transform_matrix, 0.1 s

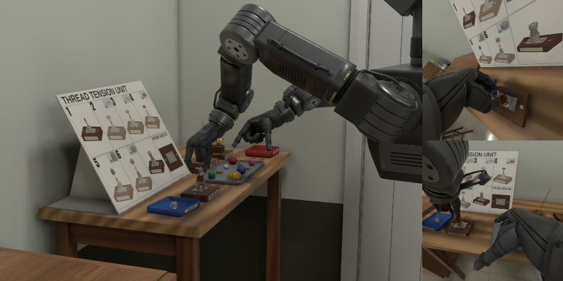R 487 -22 110, -2 63 -78, 100 4 0, 61, tips 13 -11 103, 13 89 104, 5 37 63, -9 33 56, -18 33 50. L 545 135 72, 0 0 -100, -44 -90 0, 13, tips 13 -28 103, 20 -54 105, 5 -53 104, -8 -35 47, -18 -35 43. Base. Camera -281 1354 409, 54 -83 -18, -84 -54 0
right matrix: -0.030 0.999 -0.024 0.487 0.776 0.039 0.629 -0.022 0.630 0.000 -0.777 0.110; gripper: 0.061; thumb: 0.013 -0.011 0.103; index: 0.013 0.089 0.104; middle: 0.005 0.037 0.063; ring: -0.009 0.033 0.056; little: -0.018 0.033 0.050
left matrix: 0.897 -0.442 0.001 0.545 -0.442 -0.897 0.001 0.135 0.000 -0.001 -1.000 0.072; gripper: 0.013; thumb: 0.013 -0.028 0.103; index: 0.020 -0.054 0.105; middle: 0.005 -0.053 0.104; ring: -0.008 -0.035 0.047; little: -0.018 -0.035 0.043
base: 0.000 0.000 0.000

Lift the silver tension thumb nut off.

right matrix: -0.030 0.999 -0.024 0.487 0.778 0.039 0.628 -0.022 0.628 0.000 -0.778 0.110; gripper: 0.060; thumb: 0.013 -0.008 0.104; index: 0.013 0.086 0.105; middle: 0.005 0.036 0.063; ring: -0.009 0.034 0.056
left matrix: 0.897 -0.442 -0.002 0.544 -0.442 -0.897 0.002 0.134 -0.003 -0.001 -1.000 0.074; gripper: 0.000; thumb: 0.015 -0.044 0.097; index: 0.019 -0.046 0.102; middle: 0.005 -0.047 0.102; ring: -0.009 -0.035 0.047
